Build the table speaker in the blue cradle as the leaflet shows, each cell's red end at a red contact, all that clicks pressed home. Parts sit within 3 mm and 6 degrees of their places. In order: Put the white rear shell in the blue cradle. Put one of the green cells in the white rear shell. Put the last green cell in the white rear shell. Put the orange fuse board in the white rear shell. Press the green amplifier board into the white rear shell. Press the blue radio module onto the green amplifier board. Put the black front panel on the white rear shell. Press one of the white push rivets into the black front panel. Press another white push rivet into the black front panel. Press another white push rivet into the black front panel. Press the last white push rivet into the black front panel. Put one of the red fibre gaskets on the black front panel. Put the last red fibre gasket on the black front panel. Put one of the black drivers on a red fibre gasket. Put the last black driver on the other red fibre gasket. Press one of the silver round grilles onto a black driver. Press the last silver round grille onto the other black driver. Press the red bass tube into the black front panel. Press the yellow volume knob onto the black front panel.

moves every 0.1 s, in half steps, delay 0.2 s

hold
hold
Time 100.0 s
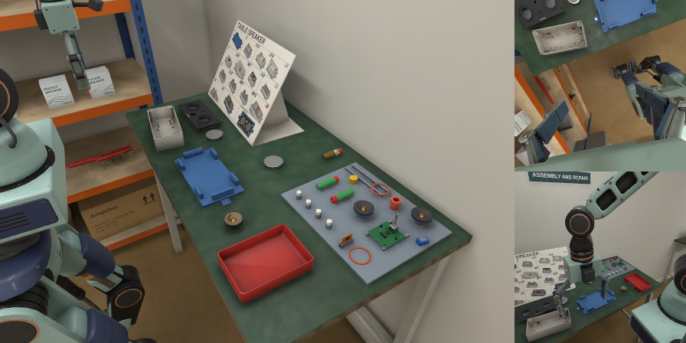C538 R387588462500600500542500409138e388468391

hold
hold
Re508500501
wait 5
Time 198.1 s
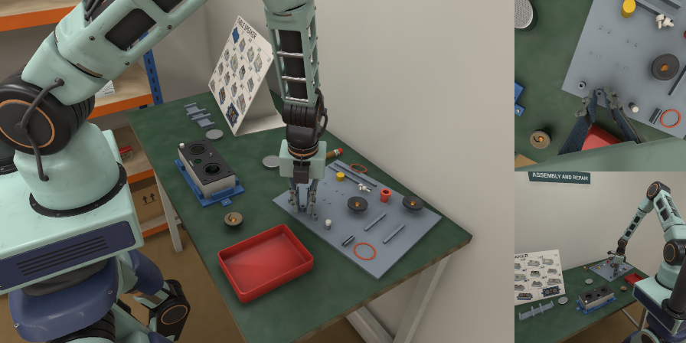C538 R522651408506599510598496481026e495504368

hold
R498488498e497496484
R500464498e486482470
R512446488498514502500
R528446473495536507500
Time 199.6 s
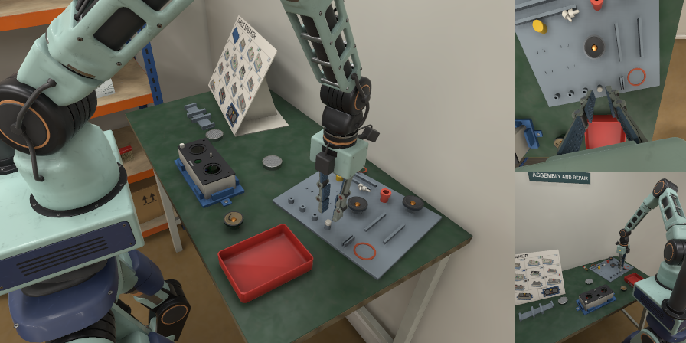C538 R535640394501600500569500427027e493501360

R498518500
R496534501
R498536500
R498528500
R498516498
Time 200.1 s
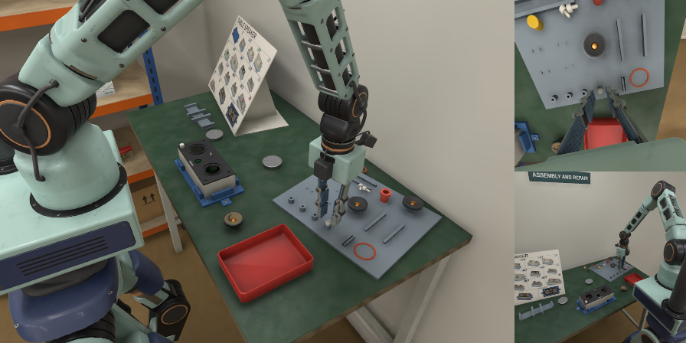C538 R535646394501600500569500428027e495504362

hold
hold
R500500500498500500473
hold
hold
hold
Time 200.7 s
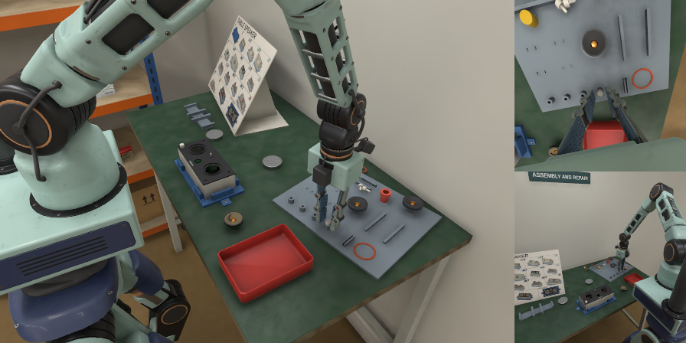C538 R535648394501600499569499428023e496505363

hold
hold
R500496500
R500480502
R497462505
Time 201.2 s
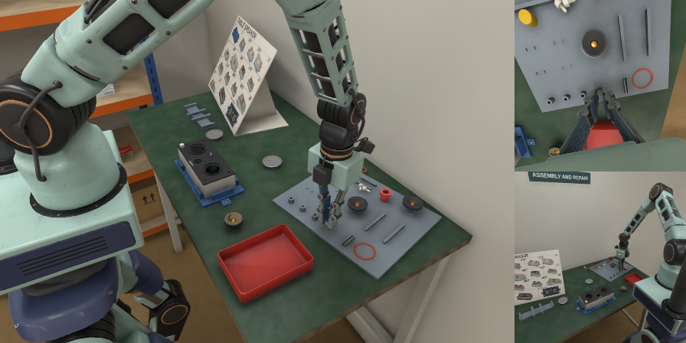C538 R535648394501600499569499428011e496505363

R478450522e475466494
R453446543e465456508
R430452564e459454534
R419464578e460460548
R412472585500500502500e461466554
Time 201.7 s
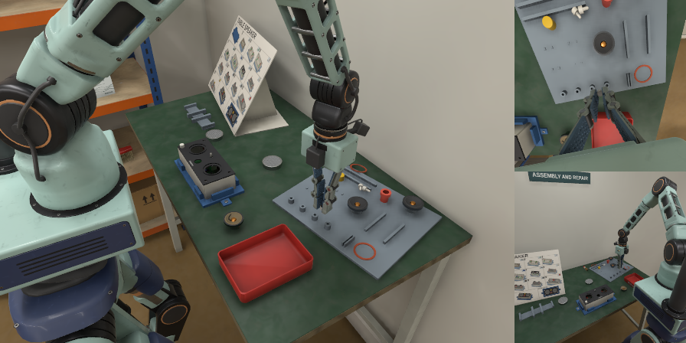C538 R528636401501600499569499427011e488495365

R413478581
R412482583
R410484586
R412488583
R412490583
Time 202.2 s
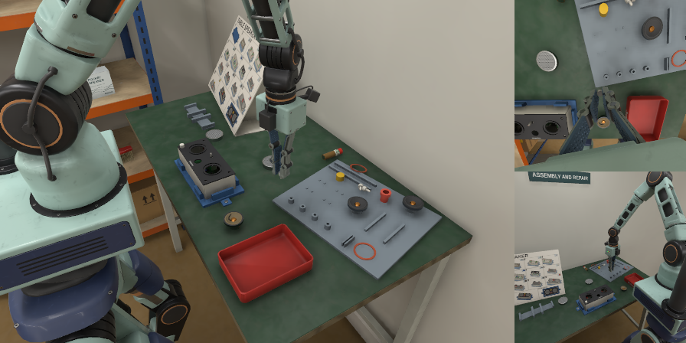C538 R504629424501600499569499427011e477488382

R412492583
R412492583
R410494586e475508553
R412498585e478512555
R412500585
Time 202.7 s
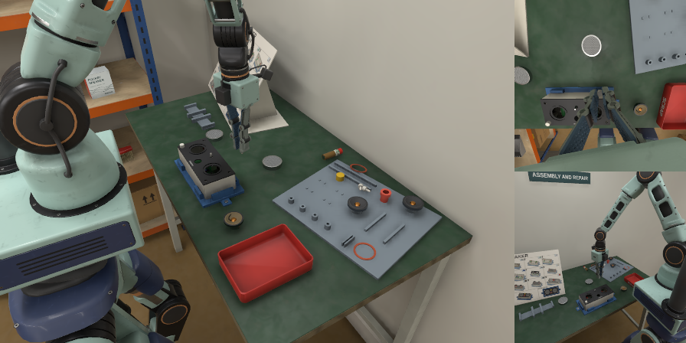C538 R480627447501600499569499427011e468487398

R415504581
R429506568
R446510551
R471518528
R488524510
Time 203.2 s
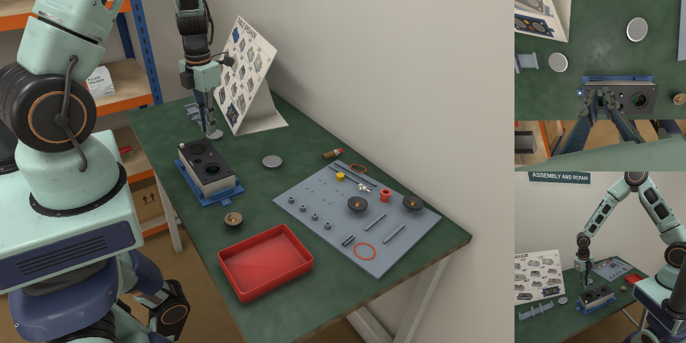C538 R458628469501600499569499428011e460491413

R498516502
hold
hold
hold
hold
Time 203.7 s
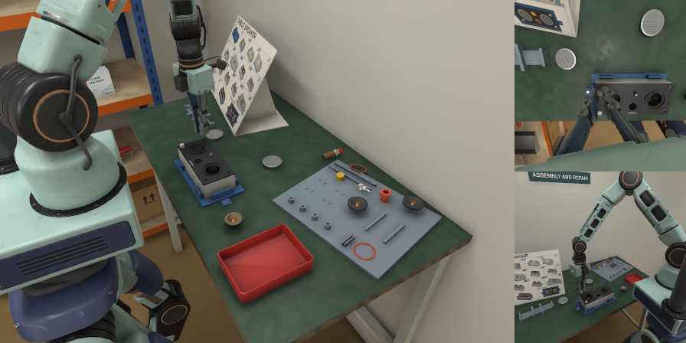C538 R455631471501600500569499428011e460494416

R502506502
R503514504
R502520502
R500520500
R500514500
hold
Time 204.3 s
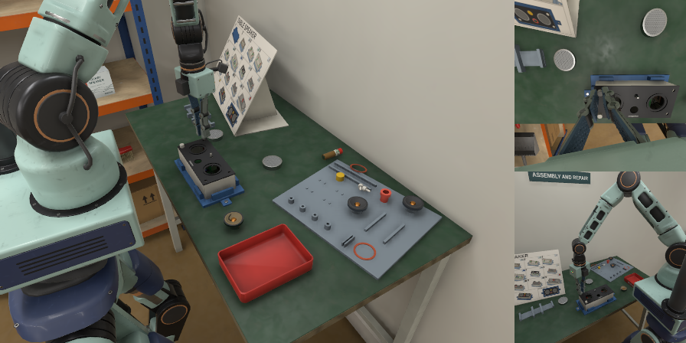C538 R456634471501600500569499427011e461496418

hold
R500496500
R500486500
R498486498
hold
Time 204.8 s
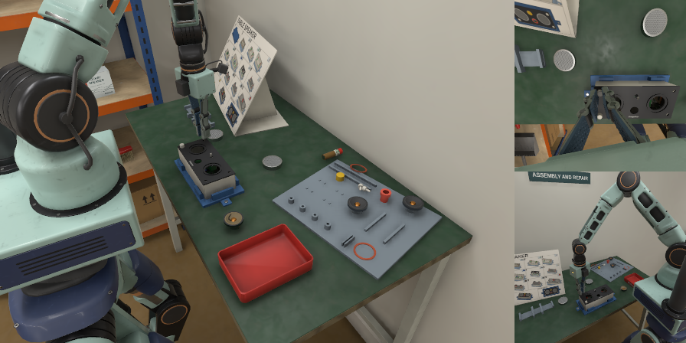C538 R456633471501600500569499428011e460495417

hold
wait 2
R500502502
R500504502
R500512502
R500518500
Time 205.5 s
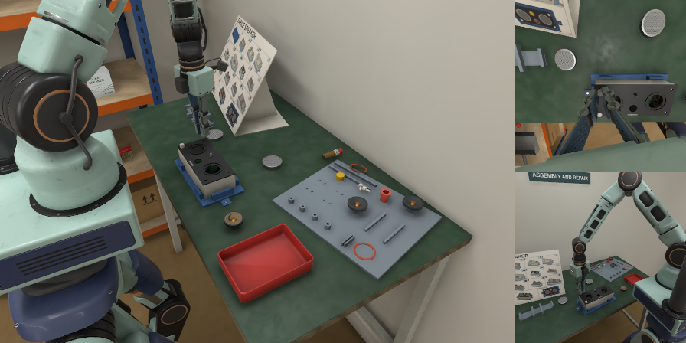C538 R456633471501600500569499428011e460495417

R500514500
hold
hold
R500496500
R500486500
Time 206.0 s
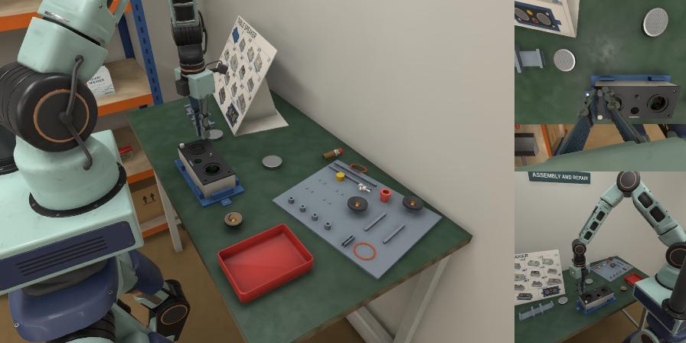C538 R456634472501600500569499428011e460496418

R500484500
hold
hold
hold
hold
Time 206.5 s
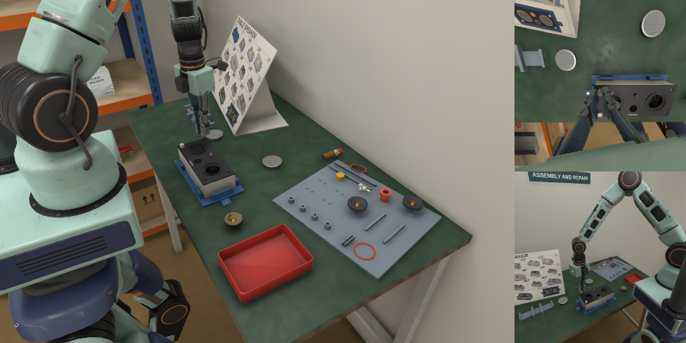C538 R456632472501600500569499428011e460494416

R500504500
R500506500
R500512500
R500518500
R500514500
hold
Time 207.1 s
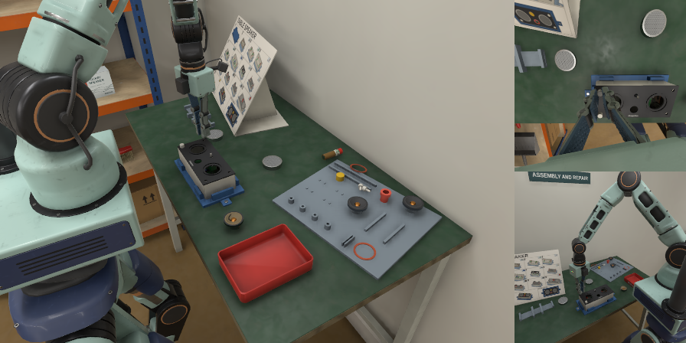C538 R456634472501600500569499428011e460496418

hold
R500496500
R500486500
R498484500
hold
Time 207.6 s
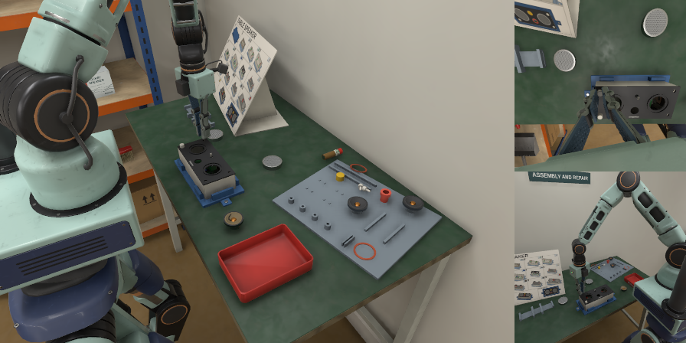C538 R456633472501600500569499428011e460495417

hold
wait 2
R500502498
R500506498
R498514498
R498518500
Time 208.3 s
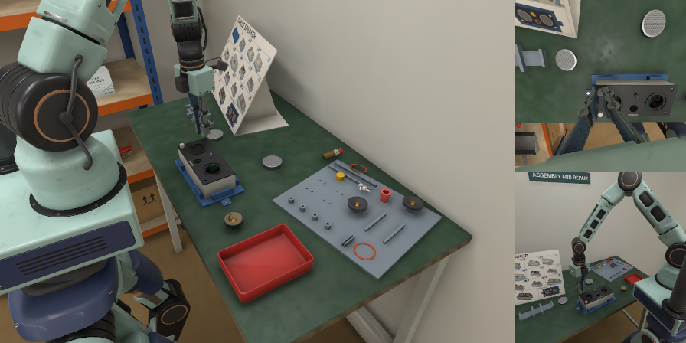C538 R455633471501600500569499428011e460494417

R500512500
hold
hold
hold
R500512500e511510502
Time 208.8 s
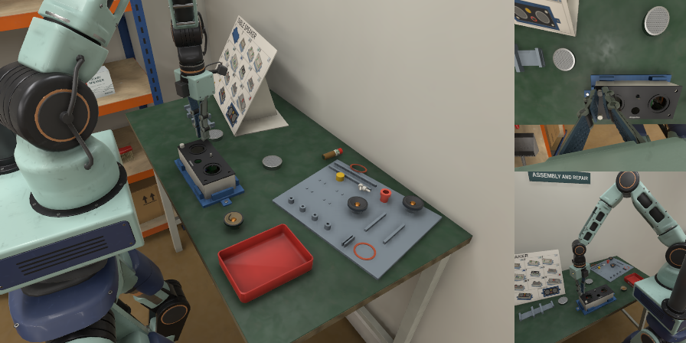C538 R455635471501600500569499428011e460496418

R500524500e512516510
R500526500e504516513
R500526500e501514514
Re502514512
hold
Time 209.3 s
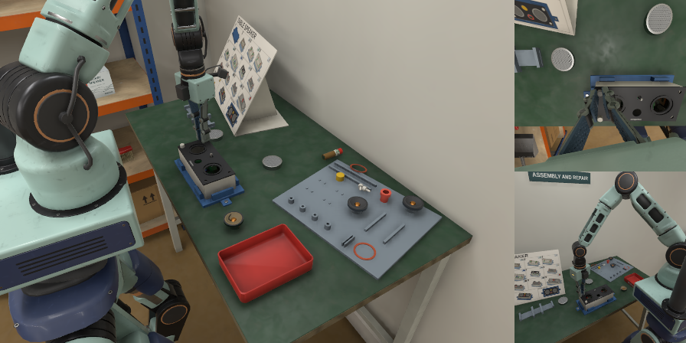C538 R455637471501600500569499427011e461498419

R500526500
R500526500500500502500
hold
hold
R500514500
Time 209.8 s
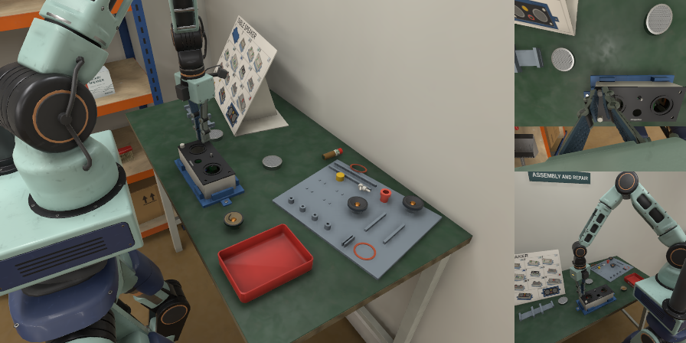C538 R455637471501600501569500427011e462498419

R500502500
R500496500
R500492500
hold
hold
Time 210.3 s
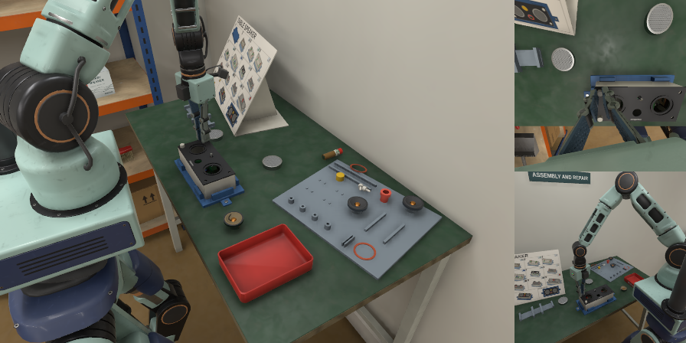C538 R455637471500600500569500427011e462497418

hold
hold
hold
R500504502
R500508502
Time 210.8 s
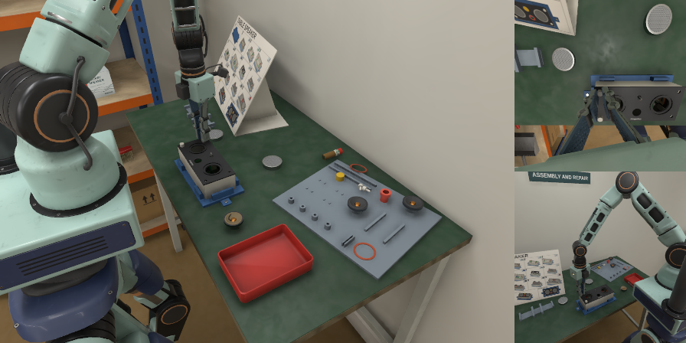C538 R455637471500600500569500428011e462497418

hold
hold
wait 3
R500502500500500500510
R500502500500500500507
hold
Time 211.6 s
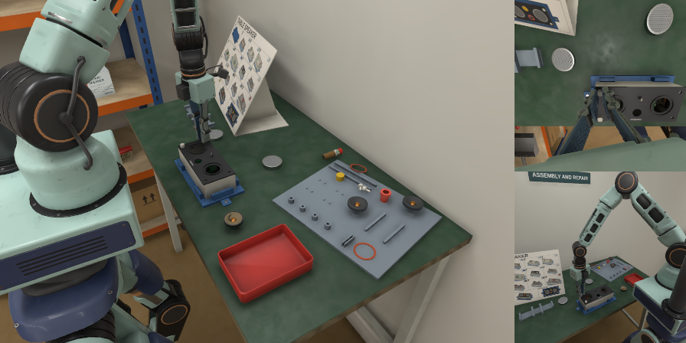C538 R455637472500600500569500427012e462497419

hold
R500492498
R500478498
R500476500
hold
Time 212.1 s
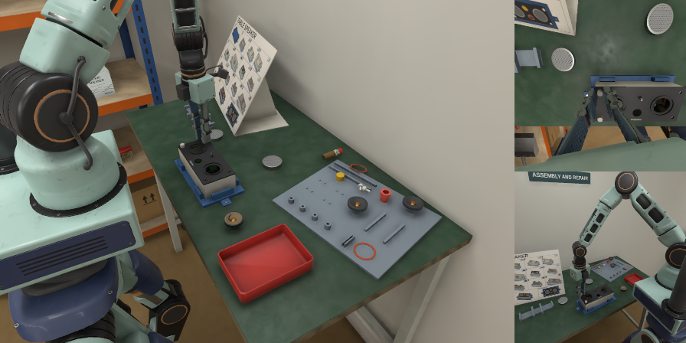C538 R455636471500600500569500428018e461496418

R502498502
hold
R500500500
R507492505503494504518
R521478514508486509500
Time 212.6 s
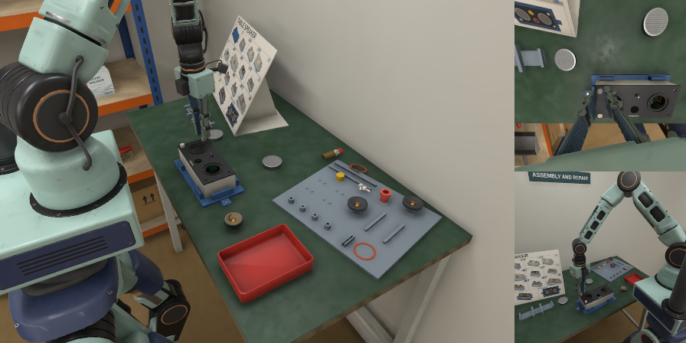C538 R455634471500600500569500427019e461495417

R542470527517474517500
R558476538529458525500
R574484547538450530500
R581490552544448529500
R581494554549450524500
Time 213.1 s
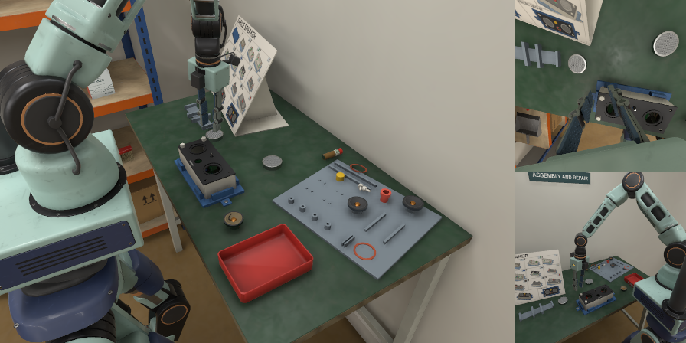C538 R465628478484598514583521448036e484503402

R577498553553454521500
R576504551554458517500
R574508547553462513500
R558514538545470510500e530644474
R537518524532482506500
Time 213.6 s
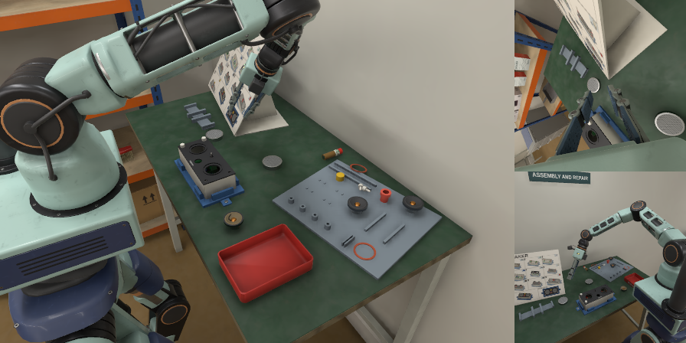C538 R487628492453578541587549505036e509542383

R519516513519490503500
R507506507
hold
hold
hold
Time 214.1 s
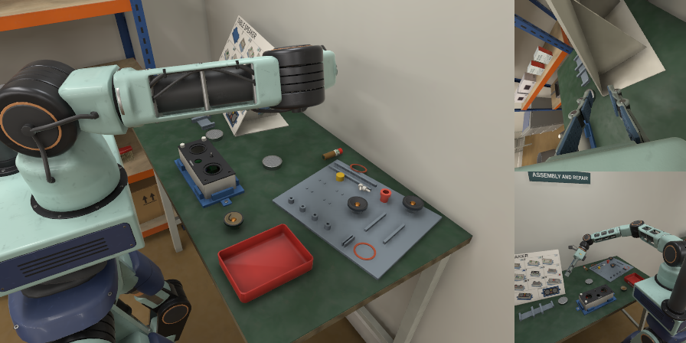C538 R494631497444566550582550527036e511557382

R500502500
hold
hold
hold
R486514511
R471528522
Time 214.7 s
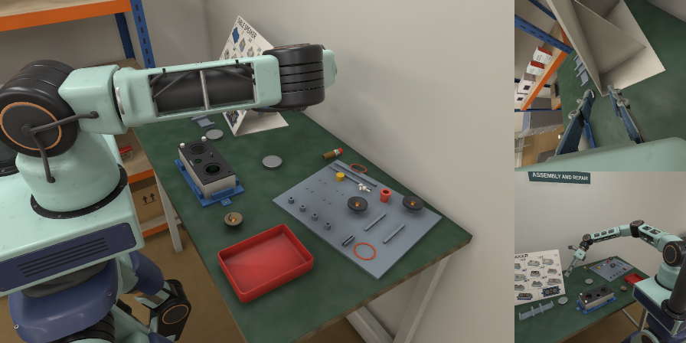C538 R494631497444566550583550526036e511557382

R464538527
R464536527
R468532526
R475528521
R486516511
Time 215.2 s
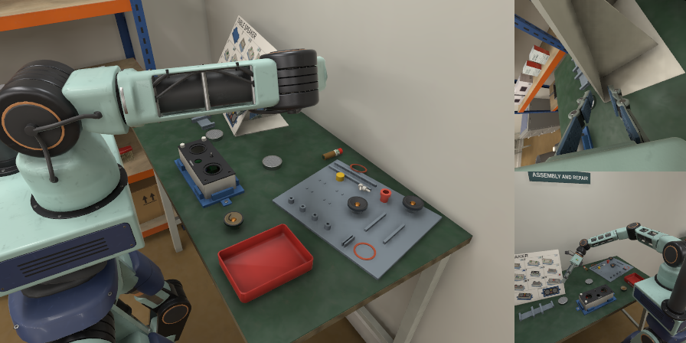C538 R486640503444566550583550526036e509562388

hold
hold
hold
R500500500500500500464
hold
hold
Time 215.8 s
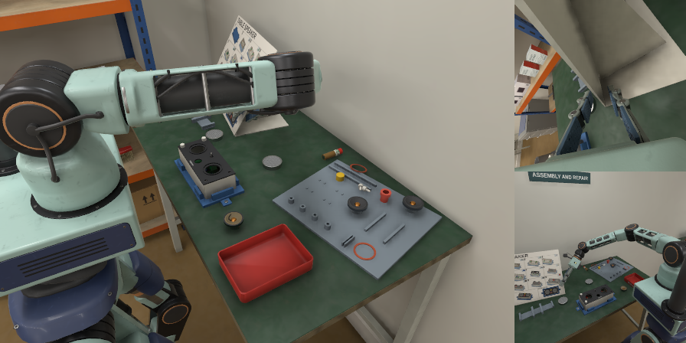C538 R484642505444566550583550526036e509563390

hold
hold
hold
hold
hold
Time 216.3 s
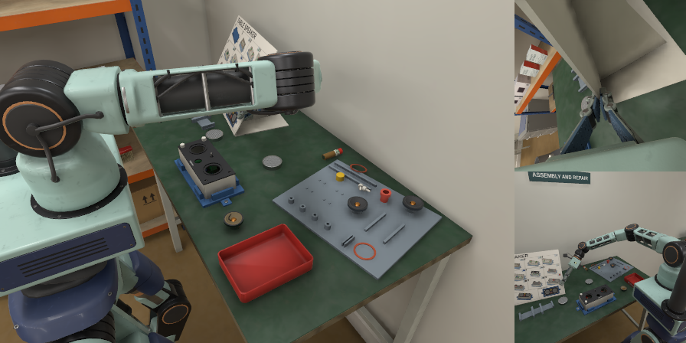C538 R484642505444566550583550526003e509563390

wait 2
R502500500
R506500497
R510500490500498500500
R517500483500496500500
R522500478500494500500
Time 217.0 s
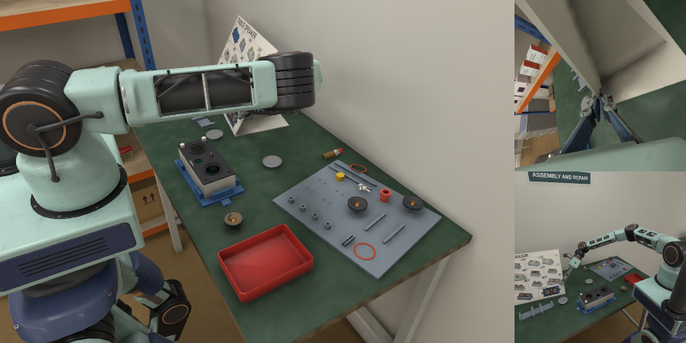C538 R485642504444566549582550527002e509563389

R528500473500494500500
R529500470500494500500
R531500470500492500500
R531500470500492500500
R527500471502494500500
